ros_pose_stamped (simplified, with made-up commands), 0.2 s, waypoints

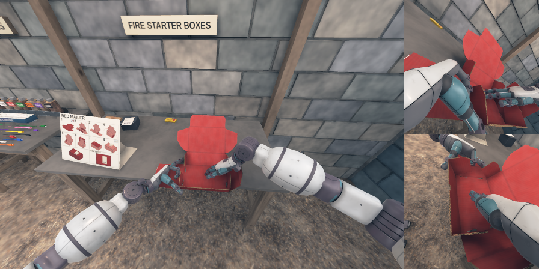R 609 -80 812, -26 -19 -95, 49 82 -30, 35, tips 73 128 92, 38 177 120, 7 190 126. L 624 149 822, 10 -96 -25, -99 -11 4, 119, tips 24 38 141, 28 -38 104, 6 -190 125. Base. Camera 199 8 1455, 78 7 -62, 10 -100 0
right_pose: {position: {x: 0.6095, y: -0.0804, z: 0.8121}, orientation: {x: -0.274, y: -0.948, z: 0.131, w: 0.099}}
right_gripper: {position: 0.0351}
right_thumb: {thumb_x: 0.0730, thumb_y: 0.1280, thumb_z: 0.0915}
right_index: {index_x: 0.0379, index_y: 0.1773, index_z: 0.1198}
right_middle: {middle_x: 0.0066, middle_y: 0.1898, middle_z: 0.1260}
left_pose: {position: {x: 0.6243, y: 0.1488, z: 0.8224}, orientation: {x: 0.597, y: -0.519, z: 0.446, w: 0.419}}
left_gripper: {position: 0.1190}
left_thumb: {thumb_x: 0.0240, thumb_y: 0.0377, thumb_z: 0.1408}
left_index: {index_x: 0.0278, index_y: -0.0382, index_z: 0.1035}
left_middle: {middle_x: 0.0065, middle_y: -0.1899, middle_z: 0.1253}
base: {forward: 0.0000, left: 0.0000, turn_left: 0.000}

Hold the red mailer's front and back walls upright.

right_pose: {position: {x: 0.6041, y: -0.0847, z: 0.7980}, orientation: {x: -0.268, y: -0.938, z: 0.182, w: 0.125}}
right_gripper: {position: 0.0203}
right_thumb: {thumb_x: 0.0727, thumb_y: 0.1285, thumb_z: 0.0917}
right_middle: {middle_x: 0.0060, middle_y: 0.1716, middle_z: 0.1435}
left_pose: {position: {x: 0.6423, y: 0.1428, z: 0.8191}, orientation: {x: 0.588, y: -0.528, z: 0.433, w: 0.432}}
left_thumb: {thumb_x: 0.0243, thumb_y: 0.0385, thumb_z: 0.1402}
left_index: {index_x: 0.0278, index_y: -0.0392, index_z: 0.0996}
